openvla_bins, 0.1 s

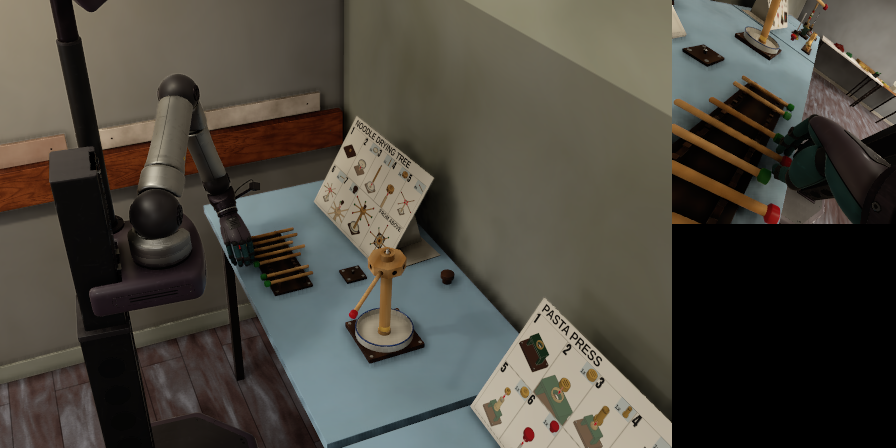R -254 99 2251, 15 83 53, 38 45 -81, 16, tips 15 30 124, 21 59 125, 4 64 125, -13 64 121, -28 66 109. Base. Camera 2115, 0 -83 -55

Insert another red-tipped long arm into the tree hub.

128 128 128 128 128 128 38 128 132 128 128 126 128 128 126 128 128 125 128 128 128 128 128 128 128
